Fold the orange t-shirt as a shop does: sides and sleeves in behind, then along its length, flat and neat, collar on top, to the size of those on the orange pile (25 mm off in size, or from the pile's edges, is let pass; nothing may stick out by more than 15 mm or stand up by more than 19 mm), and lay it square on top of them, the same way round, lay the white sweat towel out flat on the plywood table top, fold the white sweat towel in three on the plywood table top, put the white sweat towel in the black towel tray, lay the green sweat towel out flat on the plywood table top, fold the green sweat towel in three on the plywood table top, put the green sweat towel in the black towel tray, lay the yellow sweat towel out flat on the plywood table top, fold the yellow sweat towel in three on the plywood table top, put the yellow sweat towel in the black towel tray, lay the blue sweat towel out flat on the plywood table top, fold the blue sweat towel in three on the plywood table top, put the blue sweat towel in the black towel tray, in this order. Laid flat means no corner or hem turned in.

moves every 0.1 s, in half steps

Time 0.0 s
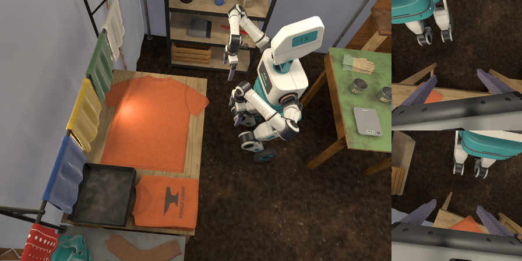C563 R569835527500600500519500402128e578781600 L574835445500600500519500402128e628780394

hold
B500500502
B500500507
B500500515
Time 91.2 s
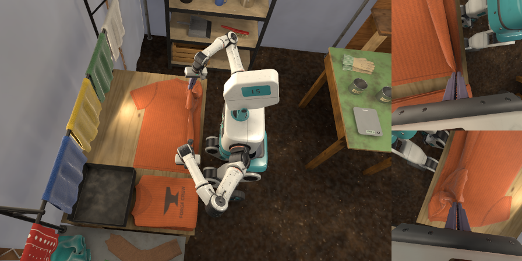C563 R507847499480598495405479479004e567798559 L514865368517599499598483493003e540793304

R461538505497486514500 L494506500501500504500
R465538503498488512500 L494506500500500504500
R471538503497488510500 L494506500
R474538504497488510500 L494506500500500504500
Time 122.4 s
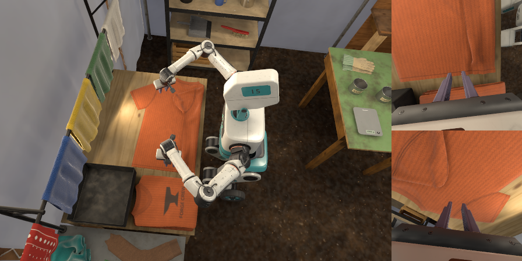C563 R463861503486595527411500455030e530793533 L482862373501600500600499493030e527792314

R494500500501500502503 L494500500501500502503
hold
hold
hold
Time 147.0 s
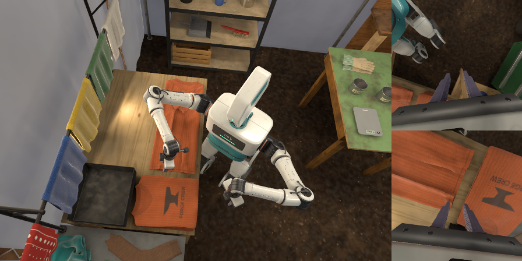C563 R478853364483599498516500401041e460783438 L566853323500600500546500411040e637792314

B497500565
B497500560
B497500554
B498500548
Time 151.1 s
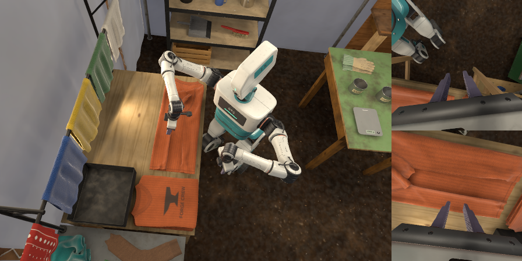C563 R478851425483598501495500400041e476782498 L556851366500600500526500404040e628792344

R500466500e500464500 L500466500e500464500
R500456500e500458500 L500456500e500458500
R500446500e503454501 L500446500e498454501
R500450500e500456500 L500450500e498456501
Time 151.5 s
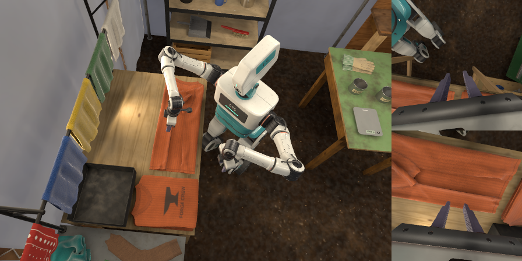C563 R478841425483598501495500400041e476774498 L556841366500600500526500404040e628783344

R500456500e500456500 L500456500e500456500
R500460500e500458500 L500460500e500458500
R500458500e500458500 L500458500e500458500
R500456500e500458500 L500456500e500458500
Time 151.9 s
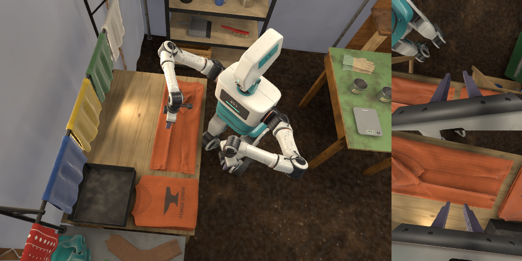C563 R478831425483598501495500400041e476764498 L556832366500600500526500404040e628774344

R500458500e500458500 L500458500e500458500
R500462500e500460500 L500460500e500458500
R500462500e500460500 L500460500e500460500
R501462502e500460500 L500462500e500460500
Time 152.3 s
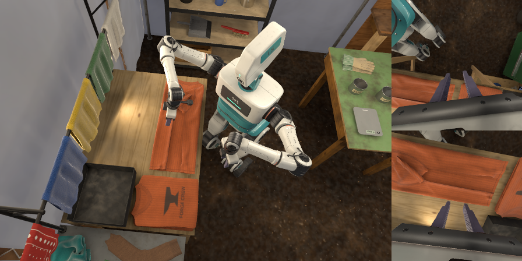C563 R478823425483598501495500400041e476755498 L556822366500600500526500404040e628765344

R500460500e500460500 L500462500e500460500
R500462500e500460500 L500464500e500462500
R500470500e498464501 L500470500e499464498
R500484500e497474499 L500482500e499476498
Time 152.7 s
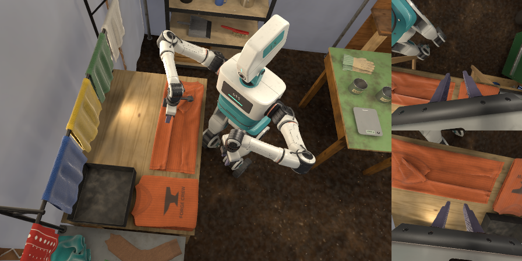C563 R478815425483598501495500400041e476747498 L556815366500600500526500404040e628756344

hold
L500500500
R500498500
hold
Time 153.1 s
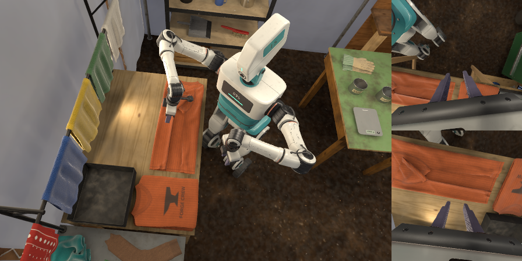C563 R478815425483598501495500400041e475746498 L556815366500600500526500404040e628755344

hold
R491510484 L487510501500504500500
R485520469 L474520504500508500500
R479530459501500502500 L465530505500510500500
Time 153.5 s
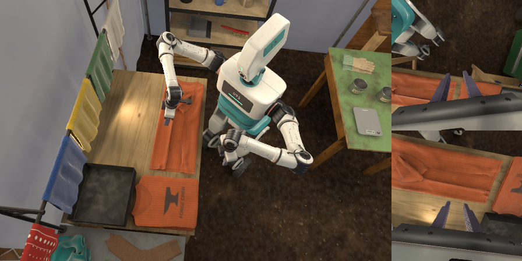C563 R476818420483598501495500400041e475746495 L552818367500600500523500403040e625756344

R476532456 L463532504500512500500
R476538451499500503500 L461536505500512500500
R475542448499502503500 L457542506500514500500
R474546446499502503500 L455546505500514500500
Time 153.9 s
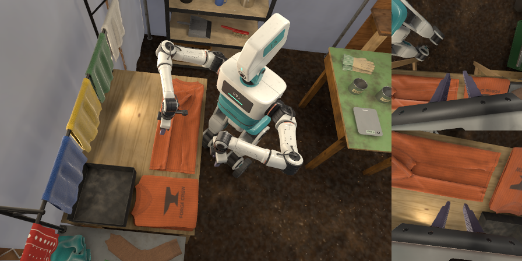C563 R471827410481598502494500400041e475750484 L544827368501600500513500401040e616759343

R473548444500500504500 L455550505498516501500e455514505
R472552442 L453552506499516503500
R472554442499500503500 L453554506501516502500
R473558444497500503500 L455558505500516500500
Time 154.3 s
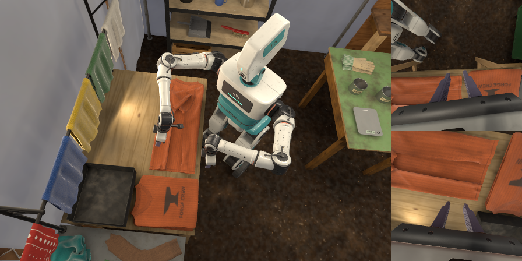C563 R465838397479598502494501400041e477758471 L533839369500600500501500400040e605763345

R476558445498502505500e516534444 L457560505498516501500
R476558447e520536442 L459558506499512503500
R479556448499500503500 L463558504501508502500
R479556454500498504500 L465558503
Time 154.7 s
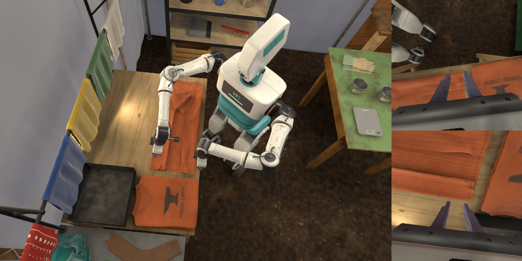C563 R460851386477597502493501400041e481767459 L525852370500600500493500400040e596770347

R481556458 L467556505
R484552461499500503500 L471552503
R486548465499500503500 L475550503
R487542468498500505500 L479544502
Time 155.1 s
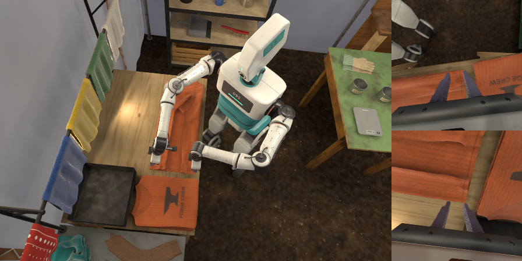C563 R457862378475597502493501400041e486777449 L519863371500600500493500400040e589777349

R490536476 L481536501
R495522487 L490522502
hold
R499498498
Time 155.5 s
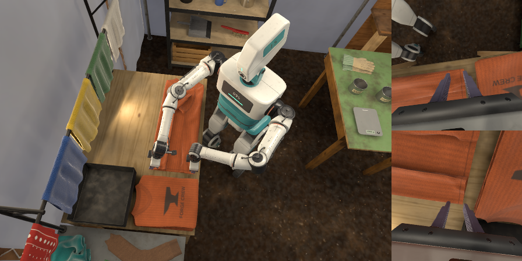C563 R456866375474597502493500400041e490782445 L517867371500600500493500400040e587780350

hold
hold
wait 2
R500506500500500500497 L496506500
R501514502 L494512500500500500497
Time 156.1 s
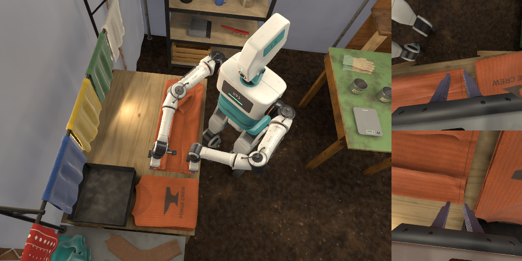C563 R456867375474597501493500400041e490782445 L517868371500600500493500400040e587780350

R501520502 L494518500
R501520504 L492520501
R501522504 L492522501
R501522504 L494522500
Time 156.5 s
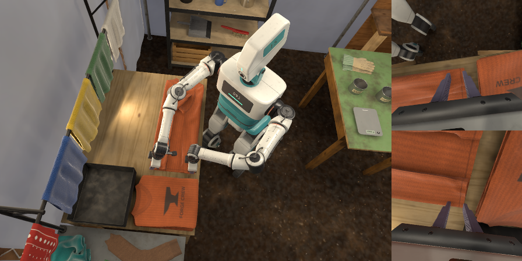C563 R456872376474597502493500400038e490785445 L515872371500600500493500400037e585783352

R501518502 L494518500
R503514501502500499500 L494514502
R501510502 L496508501500500500497
R500504500500500500497 L500504500500500500496
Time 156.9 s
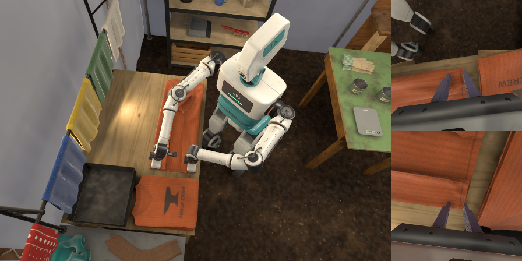C563 R456874376474597502493500400038e491787444 L514875371500600500493500400036e583785353

R500500500 L500502500500500500509
hold
hold
hold
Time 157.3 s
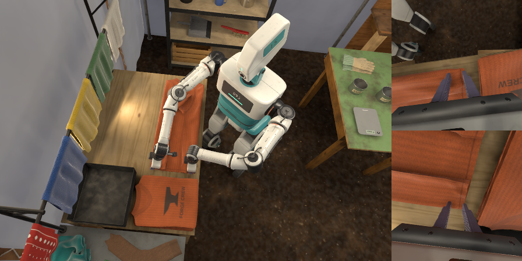C563 R456874376474597502493500400035e490787445 L514875371500600500493500400036e583785353

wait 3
R498504501 L500504500
R498506501 L500506500
R498508501 L500506500
L500506500
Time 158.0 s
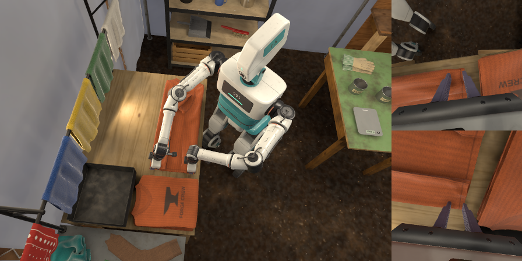C563 R456875376474597502493500400035e490787445 L514875371500600500493500400036e583785353

R498508501 L500508500
hold
R498510501 L500508500
hold
L502510499
R498510501502500499495 L500510500500500500494
R497510503 L501510502
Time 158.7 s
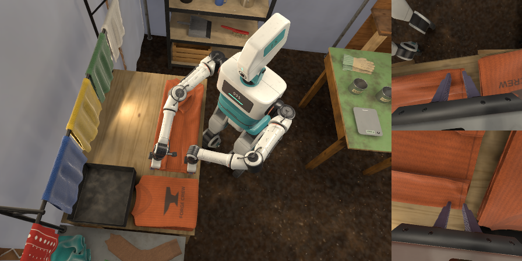C563 R456875376474597502493500400035e491787444 L514875371499600500493500400036e583785353

R498512505500500500490 L501510504499500498490
R499510507 L502510506
R499510507502500499490 L501508504502500499493
R499510507502500499495 L502508506502500499500
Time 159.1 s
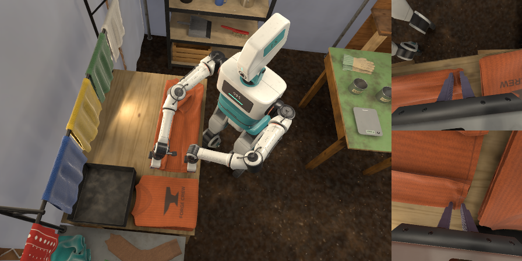C563 R456875377474597501493499400024e489787446 L514875372500600500493500400020e583785353

R499510509503500501490 L502510506500500500495
L500510506
R500512506502500499495 L500510506501500497494
R499512509 L501510508
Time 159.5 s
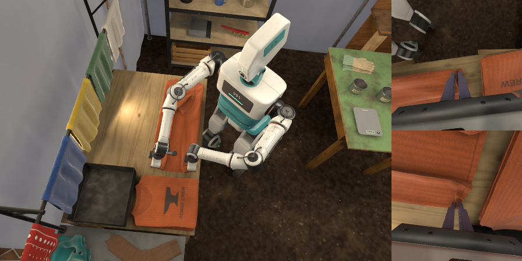C563 R456875378474596501493499400011e489786446 L514875373499600499493499400010e583785353

R499512509502500499496 L503510507502500499497
R499514509 L503510507
R499514509 L502510506
R500514511 L500512506
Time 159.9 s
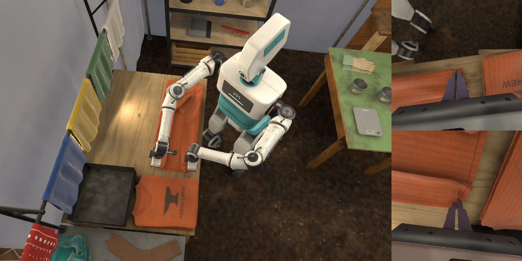C563 R456875378474596501493499400008e487785447 L514875374499600500493500400005e583785353

L501510508
R501512508
R500512506 L501512504
hold
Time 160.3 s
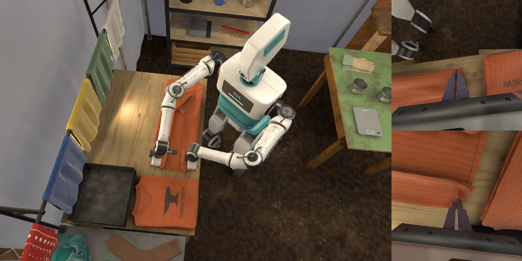C563 R456875379474596501493499400008e487785448 L514875375499600500493500400005e583785353

R500514504 L501510504
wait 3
R500502506 L502498506
R500488511504500499500 L503486507501502497500
R500476511 L501474508501502497495
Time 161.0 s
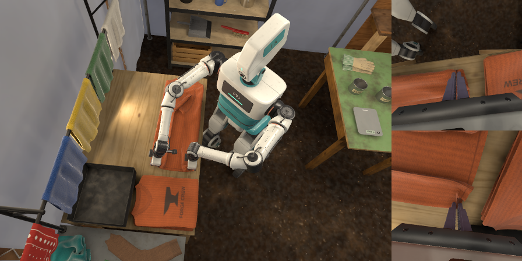C563 R456874380474597502493500400007e486784449 L514874375500600500493500400004e583785353

R501468508502500499500 L502466510
R503464512 L503464512
R502462514 L503462514
R500460517 L502460516499500498500
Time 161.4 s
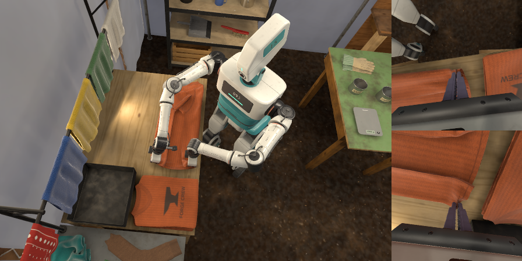C563 R456866383474597503493501400007e484778452 L515866378500600500492500400003e583781353

R501458519 L503458518
R502456521 L503456523
R502456525 L503456525
R502454527 L503456529
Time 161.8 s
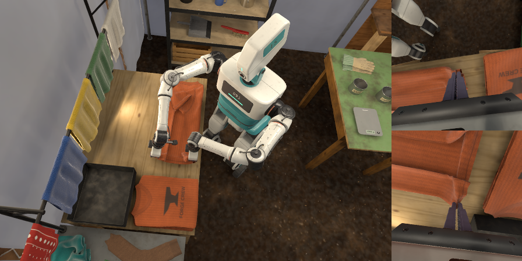C563 R456857387474597503493501400007e480771458 L516857383501600500492500400003e583775353

R502454527 L503456529
R504454531 L504456531
R503456533 L505454535
R502456538 L504456537
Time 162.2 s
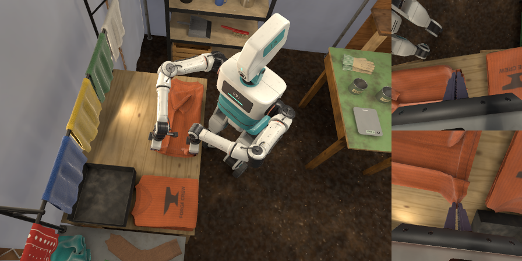C563 R457846394474597503493501400007e477764465 L516847389501600500492500400003e582770355

R503456540 L503456540
R504458542 L505458543
R503460544 L505460543
R503464544 L505466543e492474516
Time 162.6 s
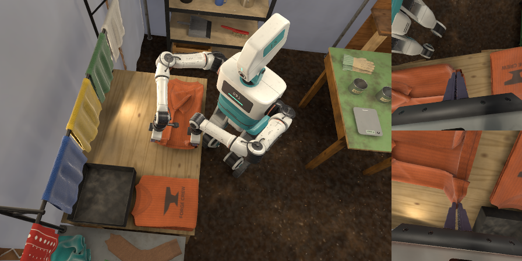C563 R458837403474597503493501400007e475758475 L517838398501600500492500400003e580765358

R503468544e496474545 L505470545e489474520
R503472546 L505472545
R505474545 L503474546
R505478545 L503476546
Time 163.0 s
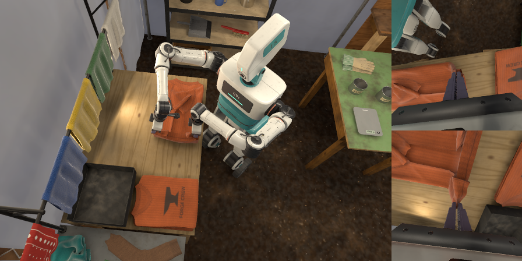C563 R459831413474597503493501400007e474753485 L518831408501600500492500400003e577760362

R503478546 L505478545
R503480546 L505482545
R505482543 L505484543
R504486542 L504486542
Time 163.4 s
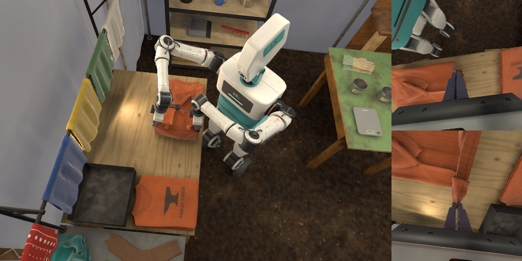C563 R459826423474597503493501400007e473751495 L519827418501600500492500400003e574757367

R503488540 L503488540
R502490538 L502490538
R502490536 L503490535
R503492533 L503492535
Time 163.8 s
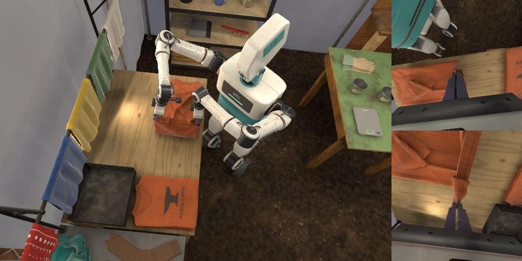C563 R460824431474597503493501400007e472752504 L520825427501600500492500400003e571756372

R503494529 L503494529
R501498519 L502498516
hold
L500500500
